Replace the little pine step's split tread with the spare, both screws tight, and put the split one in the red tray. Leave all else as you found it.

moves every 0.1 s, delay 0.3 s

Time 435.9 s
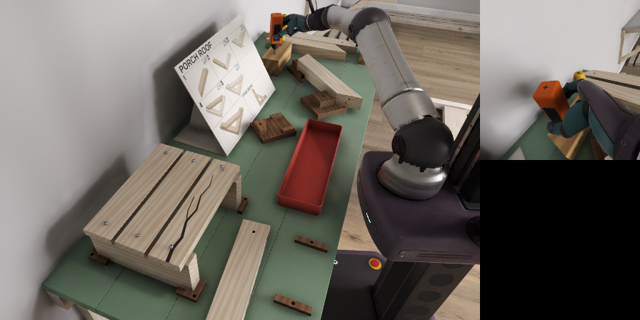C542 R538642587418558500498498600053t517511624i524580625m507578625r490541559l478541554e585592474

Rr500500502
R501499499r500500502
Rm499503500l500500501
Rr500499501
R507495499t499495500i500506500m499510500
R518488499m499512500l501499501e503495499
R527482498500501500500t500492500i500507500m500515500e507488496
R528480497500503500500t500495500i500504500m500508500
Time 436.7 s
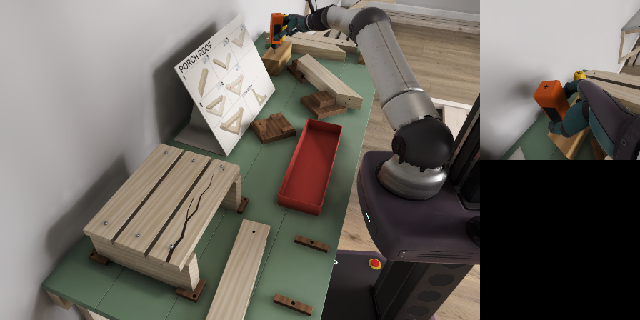C542 R538642587418558500498497600052t516513624i524580625m506579625r490541566l478540559e585592474

R524483494500508499500m501503500
R519489490499515498500m501498500
R513495485498522497500m500496500
R508501482497528496500
R503505480497532495500m500498500
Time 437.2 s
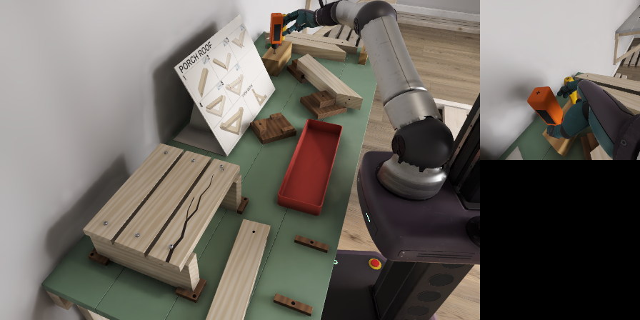C542 R547637586418558503502498600071t515505624i524588626m506593625r490540566l479539560e587586472

R500508480497533495500
R496509481498533496500
R494510482498533497500
R490512484499533498500
R487512485500534499500
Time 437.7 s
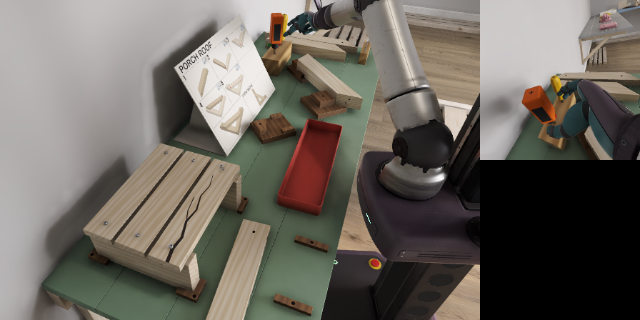C542 R550637581428562530539500592070t515505624i524589626m506590625r490540566l479539560e579568460

R484514488501534500500
R482513492503533502500
R481513498504532503500
R480512502506532503500
R483510503505526503500
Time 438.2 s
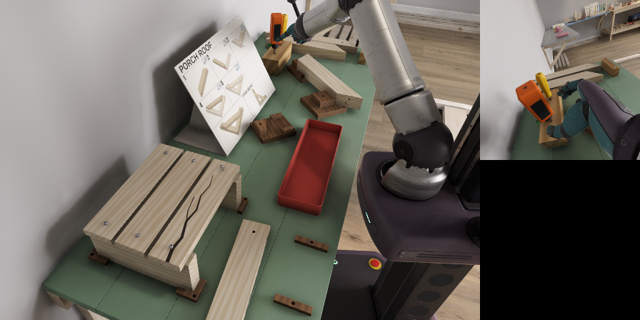C542 R547642576450564559577500564069t515505624i524589626m506589625r490540566l479539560e567565453

R488507502504516502500
R495502500
hold
R501499499500501500500
hold
